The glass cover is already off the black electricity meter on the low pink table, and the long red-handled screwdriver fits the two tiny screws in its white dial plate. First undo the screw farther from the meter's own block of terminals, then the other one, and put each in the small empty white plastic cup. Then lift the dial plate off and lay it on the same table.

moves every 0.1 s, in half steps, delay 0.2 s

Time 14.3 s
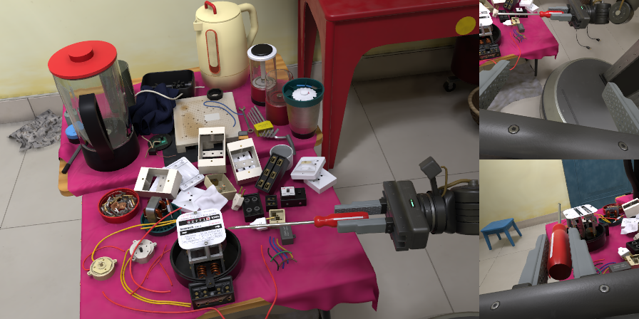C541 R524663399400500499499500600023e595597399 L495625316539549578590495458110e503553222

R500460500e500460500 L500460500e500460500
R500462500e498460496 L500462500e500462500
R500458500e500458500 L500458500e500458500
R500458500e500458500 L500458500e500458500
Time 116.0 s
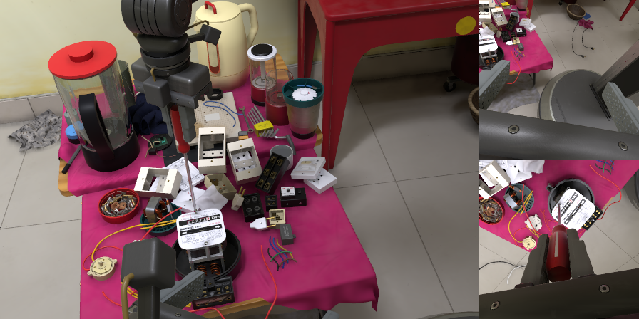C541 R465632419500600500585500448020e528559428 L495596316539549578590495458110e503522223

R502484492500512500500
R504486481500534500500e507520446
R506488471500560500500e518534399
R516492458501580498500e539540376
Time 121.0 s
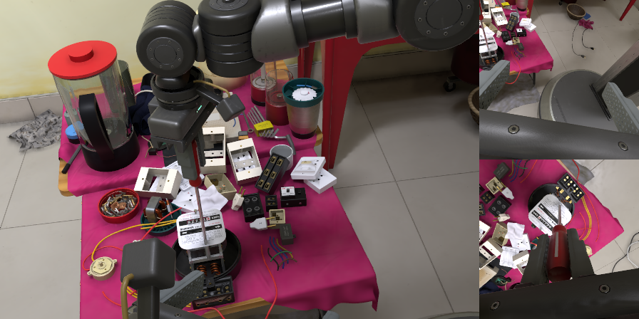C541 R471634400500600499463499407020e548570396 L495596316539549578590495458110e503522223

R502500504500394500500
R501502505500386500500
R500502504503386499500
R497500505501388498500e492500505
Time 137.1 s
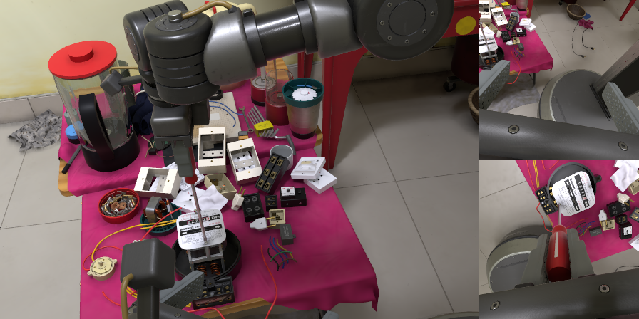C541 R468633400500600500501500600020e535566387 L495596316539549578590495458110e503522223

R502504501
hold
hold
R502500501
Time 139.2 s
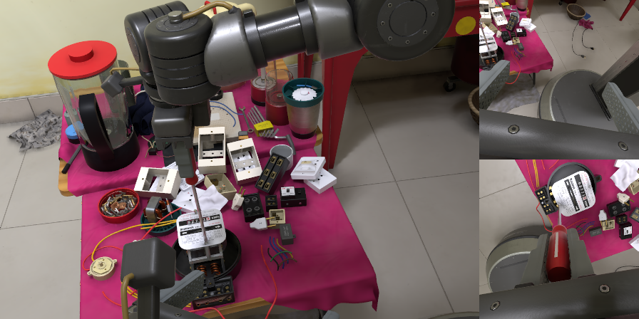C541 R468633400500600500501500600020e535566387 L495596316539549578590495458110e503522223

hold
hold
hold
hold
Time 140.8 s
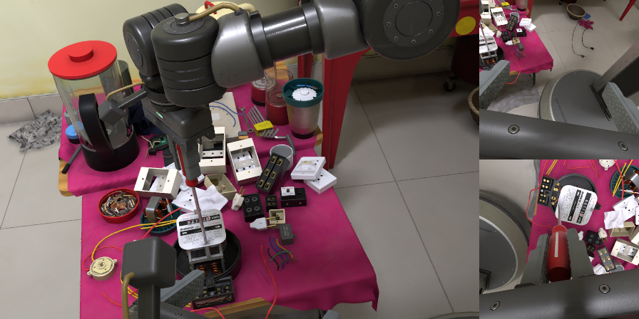C541 R469634399500600500430500571020e536567388 L495596317539549578590495458110e503522223

R507500500499382502500
R507500500499384502500
R506500501500384500500
R505500503500382500500
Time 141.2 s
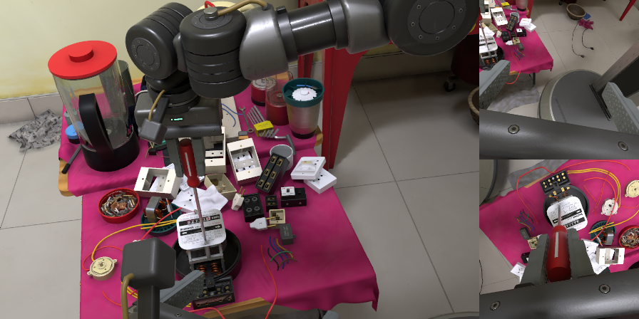C541 R470634399500600500400500491020e544569393 L495596316539549578590495458110e503522223

R505500503500382500500
R504500505500382500500
R504500505500382500500
R503500507500384500500
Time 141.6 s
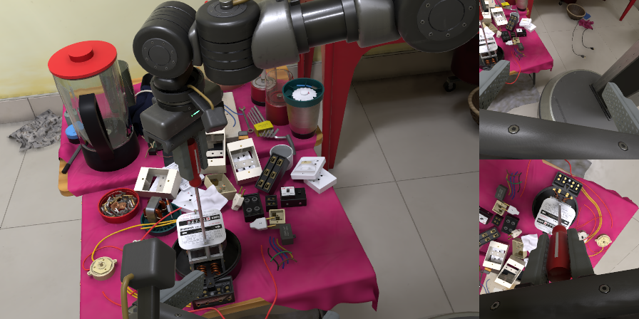C541 R471634399500600500444500417020e548570396 L495596316539549578590495458110e503522223

R501500505501382498500
R499500506501382498500
R497500505500382500500
R497500505500384500500
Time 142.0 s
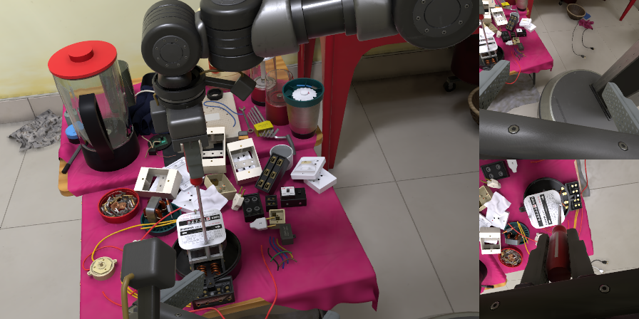C541 R471634400500600500527500404020e548570398 L495596316539549578590495458110e503522223

R495500504498386499500
R493500503498384499500
R495500501500382500500
R495500501500382500500
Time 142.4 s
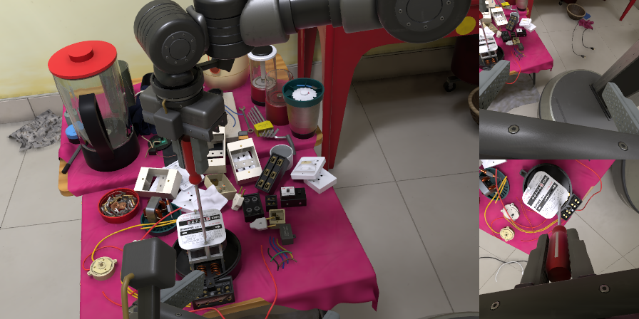C541 R470634402500600500591500459020e545569401 L495596316539549578590495458110e503522223

R494500499500384500500
R494500499500384500500
R495500497500384500500
R495500497499384497500
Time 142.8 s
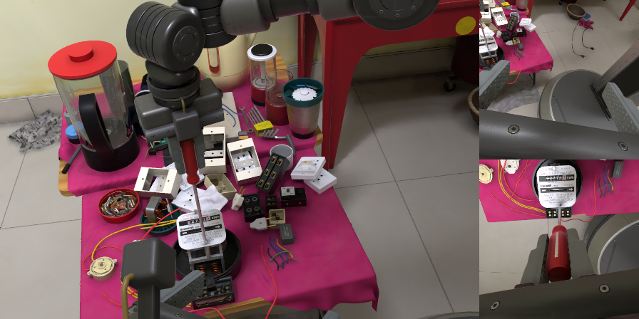C541 R469634401499600500589500545020e539567406 L495596316539549578590495458110e503522223

R498500496501382498500
R498500496500400500500
R499500497500430500500
R501500498500460500500
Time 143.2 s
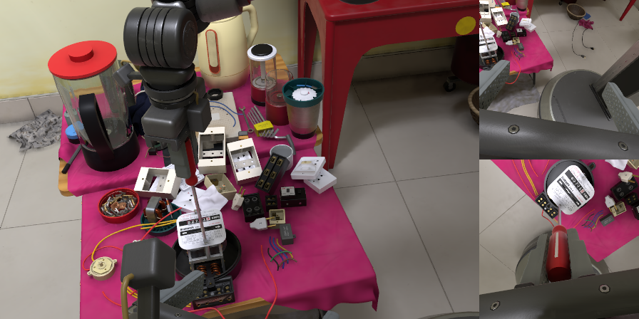C541 R468634401500600500523500597020e531563417 L495596316539549578590495458110e503522223

hold
R498496499
R498490499e500504488
R500486500500526500500e504508477
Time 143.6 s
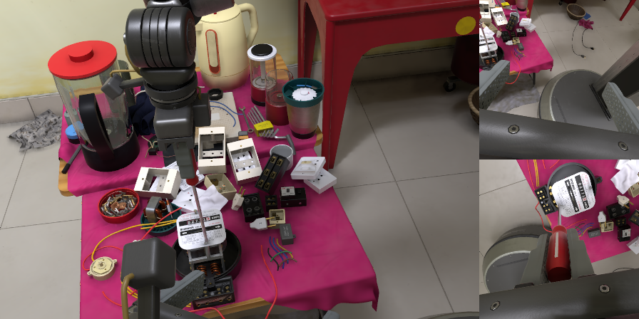C541 R469634400500600500498500600020e528561422 L495596316539549578590495458110e503522223

R501486503500570500500e515516455
R498488503502600501500e533528422
R502492504503610499500e549532410
R510496503501614498500e549524429
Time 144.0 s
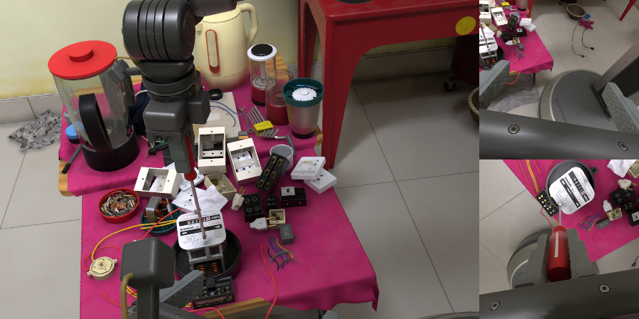C541 R468631401500600499531501595020e529563416 L495596316539549578590495458110e503522223

R509496505500614500500
R506496506502612501500
R506498501502614501500
R507500500500610500500
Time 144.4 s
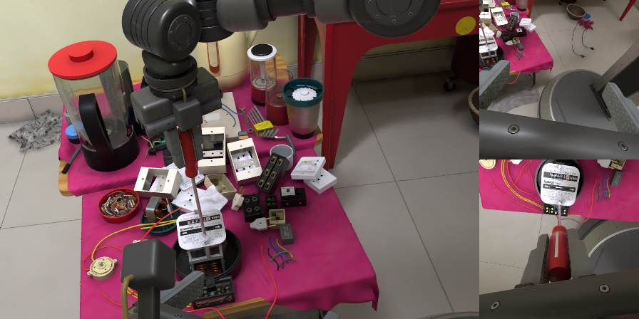C541 R469630402500600500592500540020e538567402 L495596316539549578590495458110e503522223

R505500499500610500500
R507500497500612500500
R505498496500612500500
R505500496500610500500
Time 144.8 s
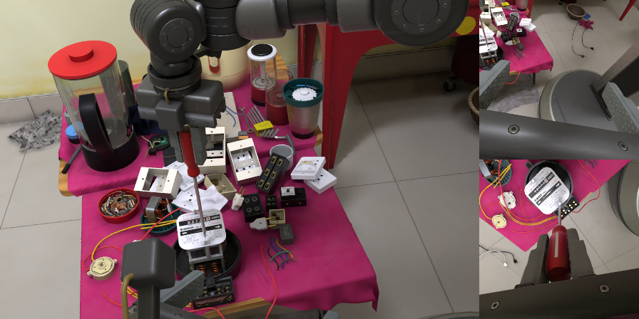C541 R470630402500600500591500458020e544569398 L495596316539549578590495458110e503522223

R503498495500612500500
R501498494500612500500
R501500494500612500500
R499500495502610501500
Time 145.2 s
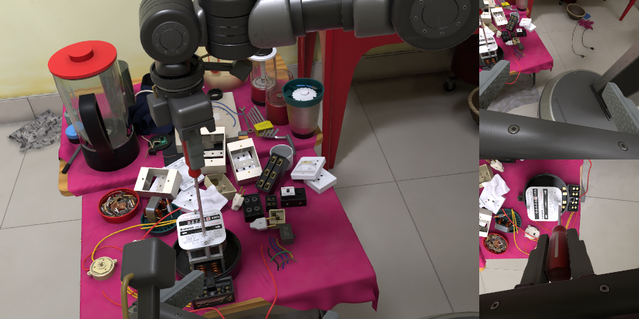C541 R471630401500600499530499404020e548570397 L495596316539549578590495458110e503522223

R499500495500610500500
R498500496500610500500
R496498495500610500500
R495498497500610500500
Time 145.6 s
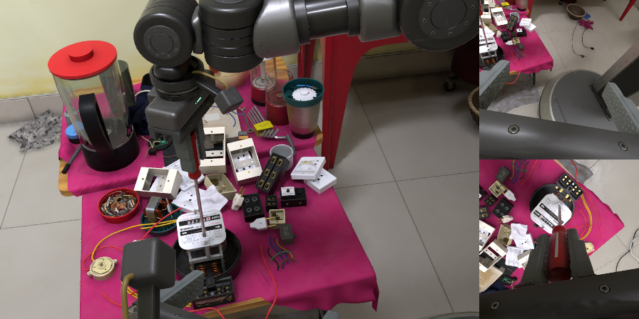C541 R471630399500600500449500414020e549570397 L495596316539549578590495458110e503522223

R494500499500612500500
R494500499500612500500
R496498500500610500500
R496500502500612500500
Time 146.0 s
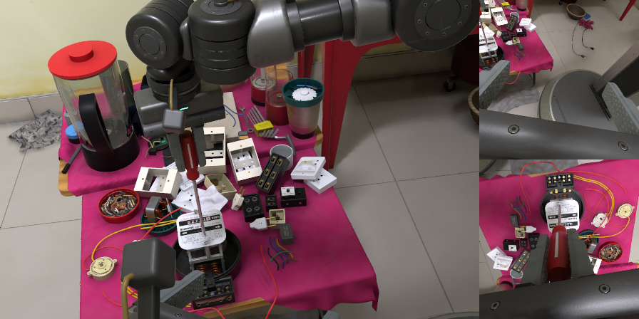C541 R470630399500600500402500480020e546569396 L495596316539549578590495458110e503522223

R495500501500610500500
R496500502501612498500e474494494
R495498504501612498500
R496498507500604500500
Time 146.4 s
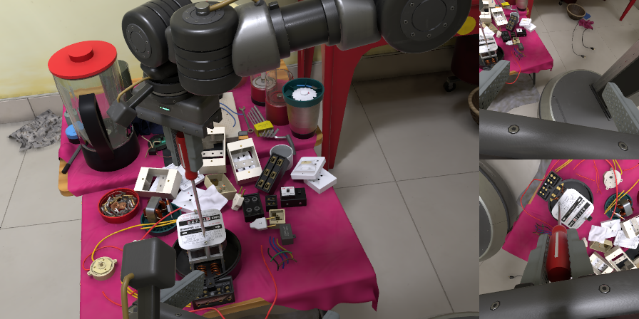C541 R469630399500600500420500560020e541568394 L495596316539549578590495458110e503522223

R498500503500592500500e478494487
R501500503500572500500
R501498503500548500500e494498499
R499498502500528500500
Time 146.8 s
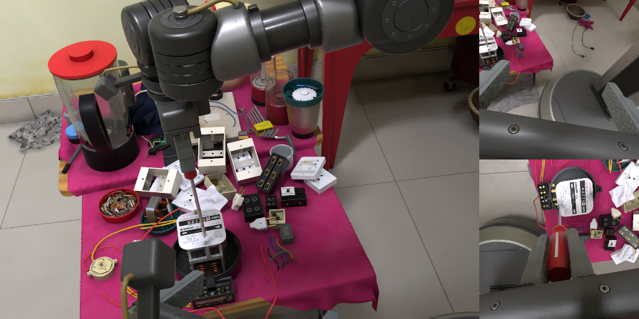C541 R468630400500600500481500598020e536567391 L495596316539549578590495458110e503522223

hold
R500500500500502500500
hold
hold
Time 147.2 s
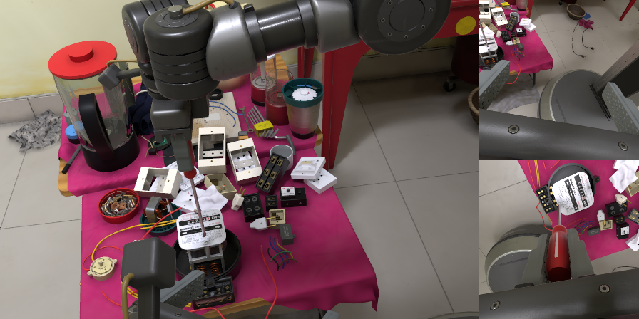C541 R468630400500600500499500600020e535566391 L495596316539549578590495458110e503522223

R500506500500514500500
R499512502500528500500e494498478
R500514500500522500500
R500512500
R500508500
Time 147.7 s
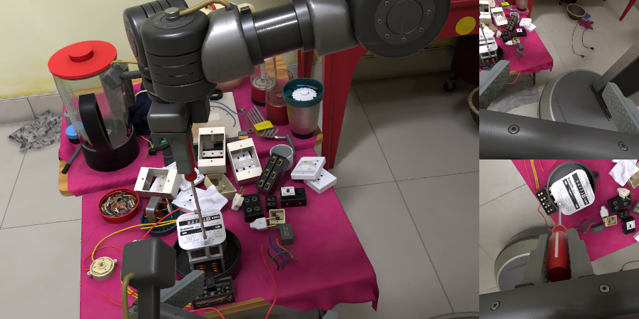C541 R468632400500600500511500599020e534566388 L495596316539549578590495458110e503522223

R502506501
R500504500
R500502500
hold
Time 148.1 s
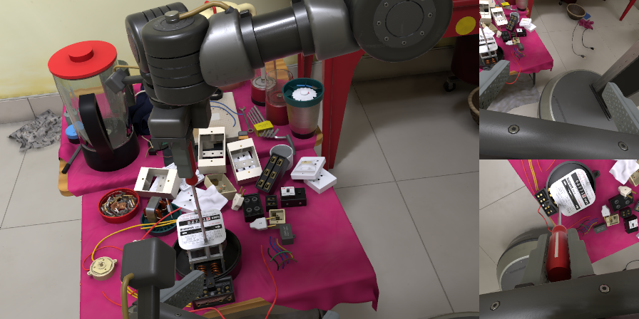C541 R468634400500600500512500599020e534566385 L495596316539549578590495458110e503522223

hold
hold
hold
hold
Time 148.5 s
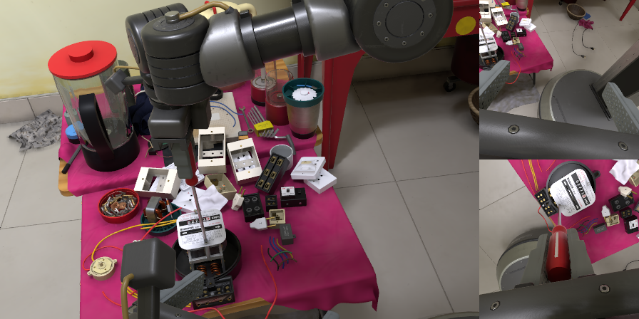C541 R468634400500600500512500599020e534566385 L495596316539549578590495458110e503522223

hold
Re488494486
R500500500500498500500
R499500497500464500500
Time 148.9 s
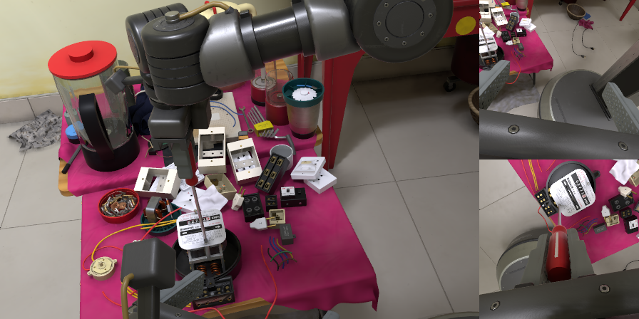C541 R468634400500600500512500599020e534566385 L495596316539549578590495458110e503522223

R500500496501418498500
R503502495500394500500
R503502495500388500500
R505500496500386500500
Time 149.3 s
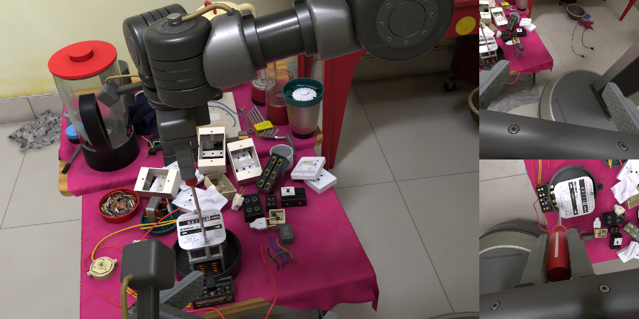C541 R468634400500600500473500596020e534566386 L495596316539549578590495458110e503522223

R505500496500388500500
R507500497500388500500
R507500497498388499500
R507500500498386499500
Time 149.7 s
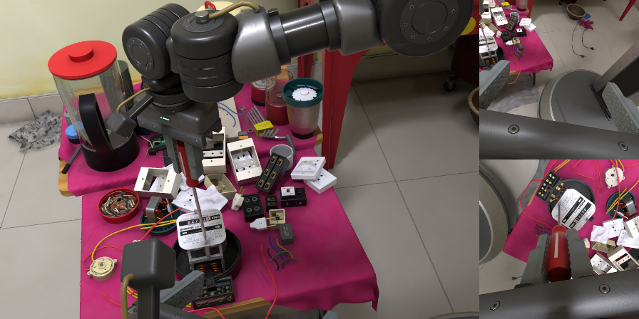C541 R469634399500600501410500544020e541568392 L495596316539549578590495458110e503522223

R506500501500386500500
R505500503500390500500
R505500503500388500500
R507500504500388500500
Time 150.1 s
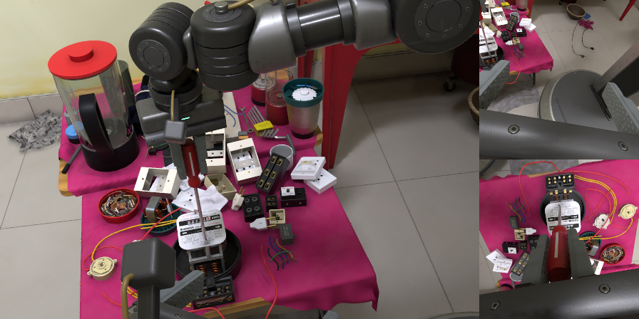C541 R470634399500600500408500462020e546570395 L495596316539549578590495458110e503522223

R504500505500390500500
R503500507500386500500
R502500508498388499500
R501500505501388498500
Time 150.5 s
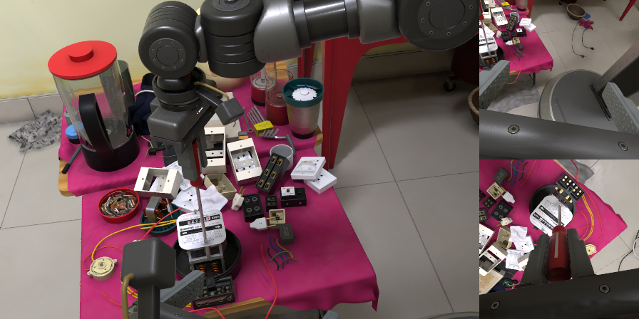C541 R471634400500600500467500406020e549570397 L495596316539549578590495458110e503522223

R499500506501390498500
R497500505500390500500
R497500505500388500500
R495500504500388500500
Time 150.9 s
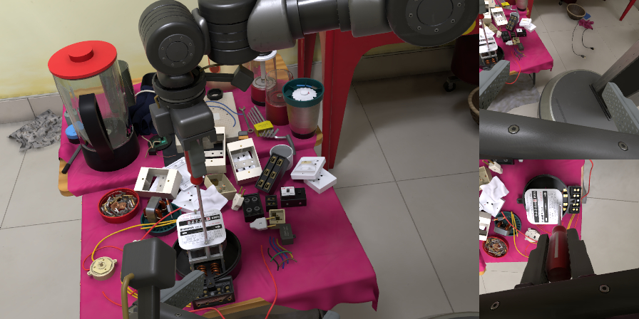C541 R471634401500600500549500413020e547570399 L495596316539549578590495458110e503522223

R493500503498390499500
R495500501498390499500
R495500501500388500500
R496500500500388500500
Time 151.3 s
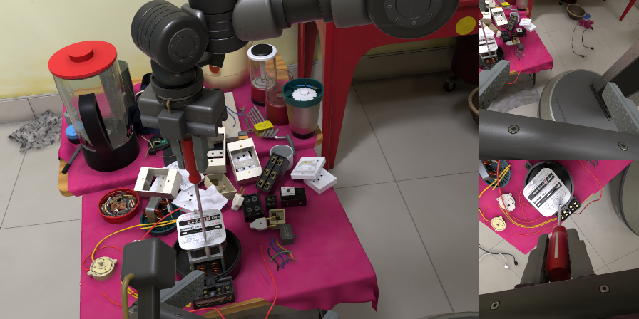C541 R470634402500600500597500478020e543569403 L495596316539549578590495458110e503522223

R494500499500388500500
R495500497500390500500
R493500496501390498500
R496500495501390498500
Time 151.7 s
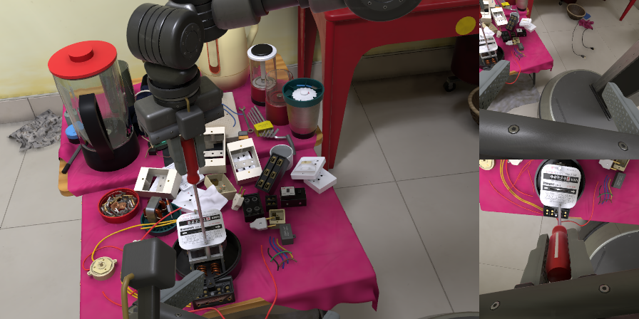C541 R469634401499600500581501559020e536566410 L495596316539549578590495458110e503522223

R498500496501392498500
R499500497500412500500
R499500497500440500500
R499500497500468500500
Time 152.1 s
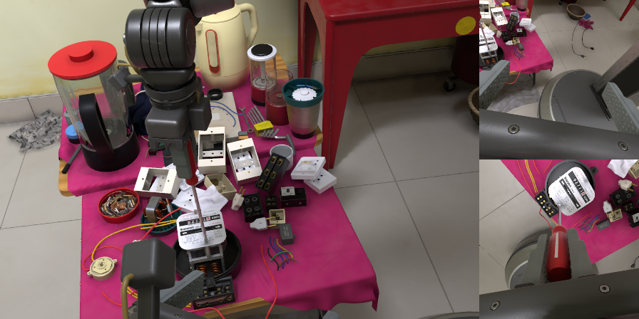C541 R468634400500600500513500599020e528561421 L495596316539549578590495458110e503522223

R499498497
R498492499
R500488500500504500500
R499486502500538500500e508510479
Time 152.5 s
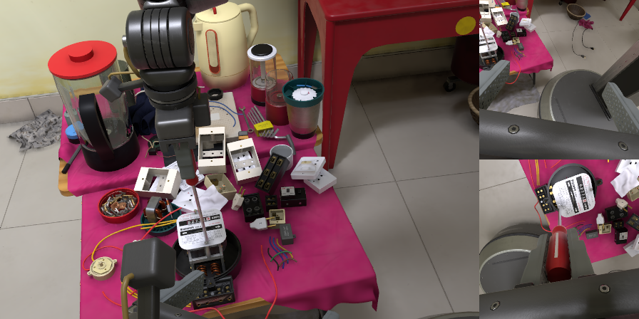C541 R468634400500600500493500600020e526559425 L495596316539549578590495458110e503522223

R501488503500584500500e515518463
R502490504500608500500e522524448
R501492505502612501500e536532421
R504496505502612501500e553534404
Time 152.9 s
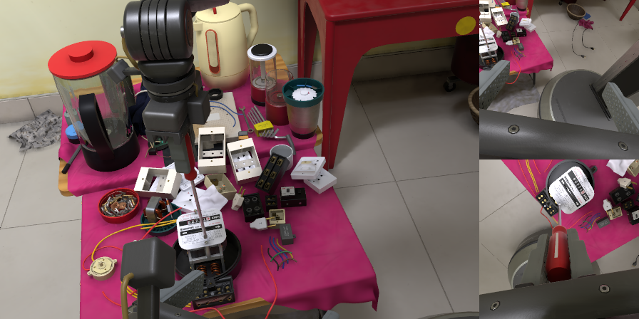C541 R468631401500600500533500594020e527561421 L495596316539549578590495458110e503522223

R510498503501614498500
R510496503501614498500
R507498504502612501500
R507500500502612501500
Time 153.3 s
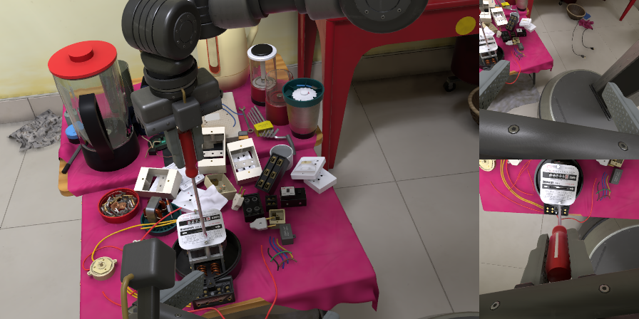C541 R469630401500600500593500537020e536567404 L495596316539549578590495458110e503522223

R505500499500612500500
R505498496500610500500
R505498496502612501500
R503500495502610501500
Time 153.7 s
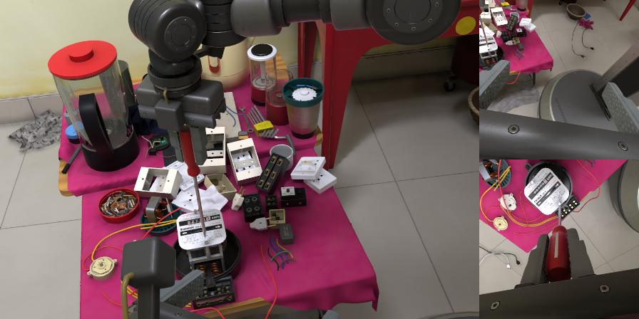C541 R471630402500600500589499455020e543569399 L495596317539549578590495458110e503522223

R503500495500610500500
R501500494500614500500
R501500494500614500500
R500500493500612500500
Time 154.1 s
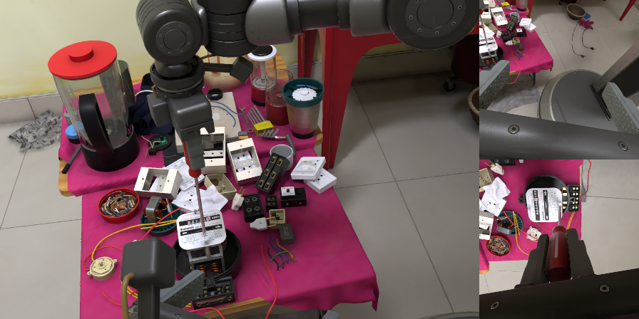C541 R471630401500600500527500404020e547570397 L495596317539549578590495458110e503522223

R499498495500610500500
R496498495502612501500
R496500495502612501500
R495500497500612500500
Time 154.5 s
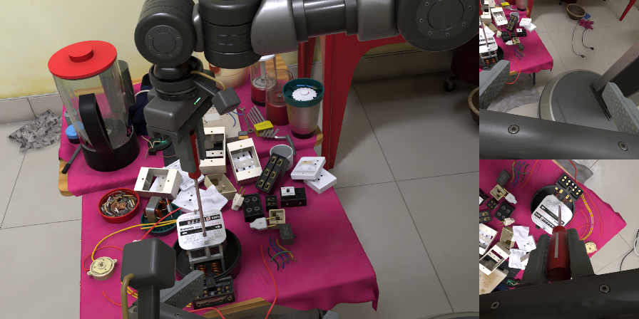C541 R471630399500600500446500416020e549570397 L495596316539549578590495458110e503522223

R494498499500614500500
R494498499500614500500
R495500501502612501500
R495500501502610501500
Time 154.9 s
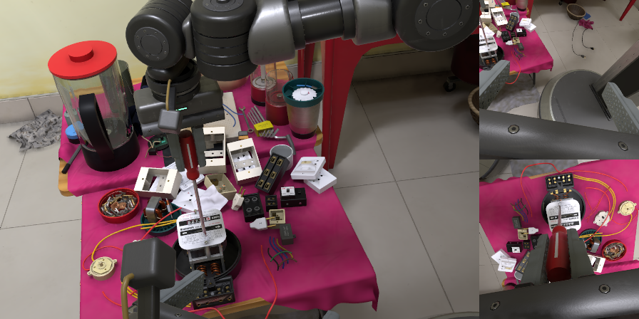C541 R470630398500600500401500486020e547570396 L495596316539549578590495458110e503522223

R495500504500612500500
R495498504500612500500
R495498504500612500500
R497500505500602500500
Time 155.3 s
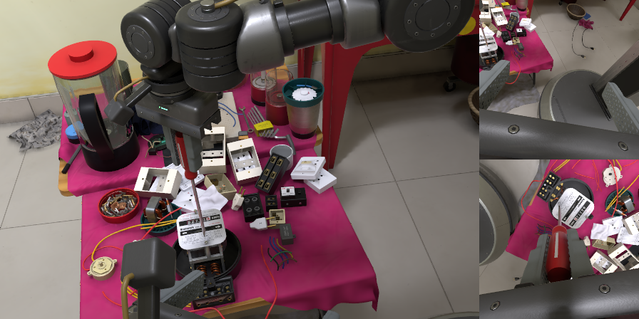C541 R469630399500600500423500564020e543569395 L495596316539549578590495458110e503522223

R500500504500592500500e480494490
R501500503501566498500
R499498502501540498500
R499498502500520500500
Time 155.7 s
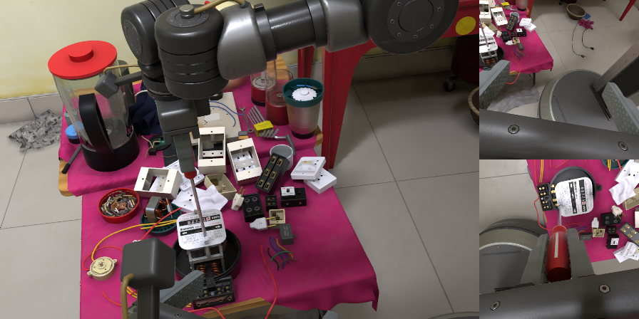C541 R468630400500600500485500599020e537567392 L495596316539549578590495458110e503522223

hold
R500500500500502500500
hold
hold
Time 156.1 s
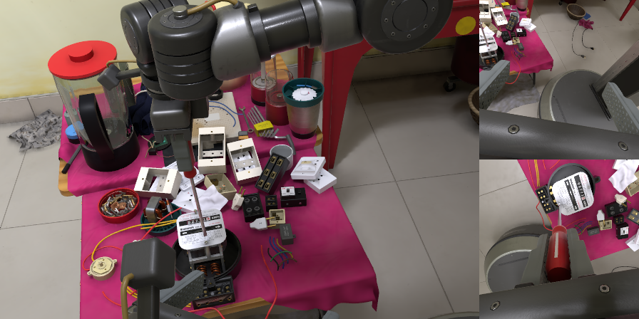C541 R468630400500600500499500600020e536567392 L495596316539549578590495458110e503522223

R500504500500496500500
R500512500500490500500
R498514499
R499512497
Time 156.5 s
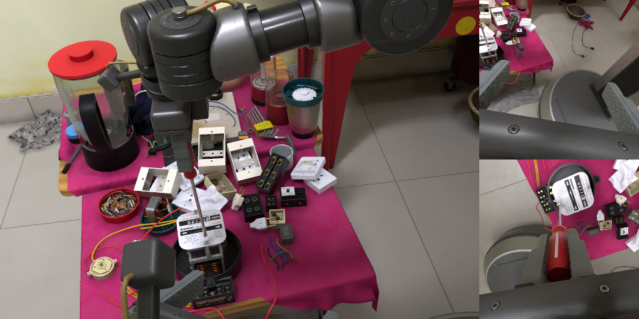C541 R468631400500600500497500600020e535567392 L495596316539549578590495458110e503522223

R500508500
R502508501
hold
R500502500
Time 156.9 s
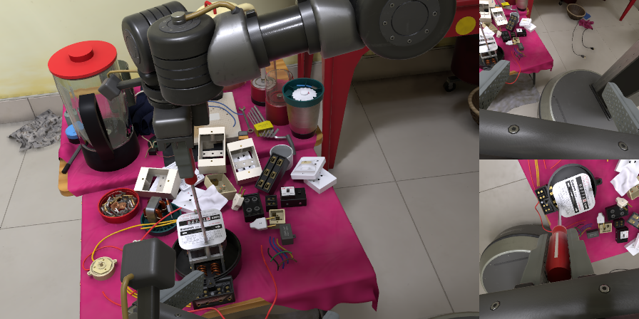C541 R468633400500600500495500600020e535567388 L495596316539549578590495458110e503522223

hold
hold
hold
hold
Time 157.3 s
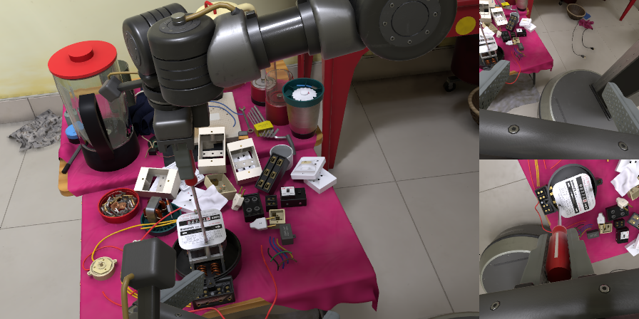C541 R468634400500600500495500600020e535566387 L495596316539549578590495458110e503522223

hold
hold
Re495498492
Re485494482
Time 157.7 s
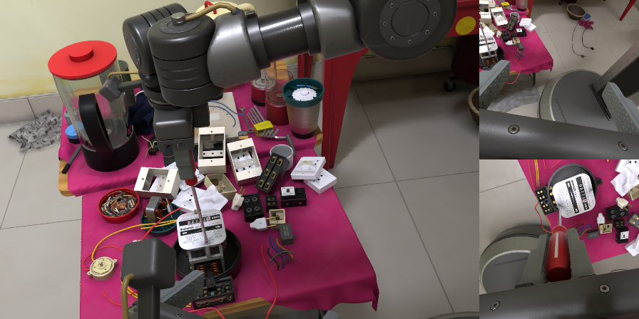C541 R468634400500600500495500600020e535566387 L495596316539549578590495458110e503522223

Re480490474
R500500500500492500500e485492479
R499500497500450500500e508504507
R501500494500408500500
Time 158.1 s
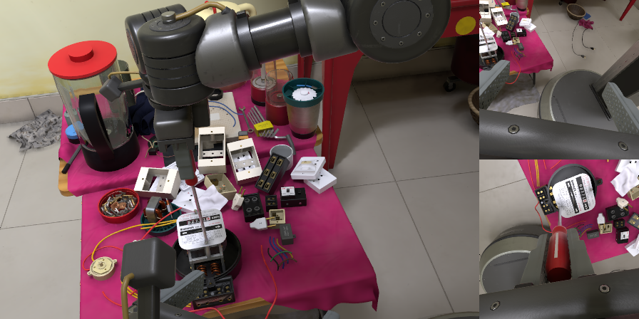C541 R468634400500600500494500600020e533565384 L495596316539549578590495458110e503522223

R505500496500388500500
R506500494500384500500
R506500494500382500500
R508500495498384499500
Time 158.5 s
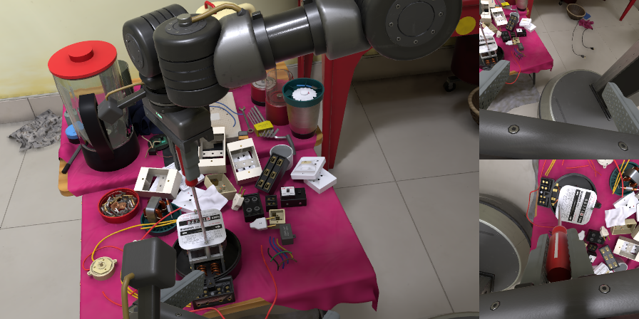C541 R468634399500600500433500574020e537567388 L495596317539549578590495458110e503522223

R508500498498382499500
R509500501500382500500
R508500502500384500500
R507500504500386500500
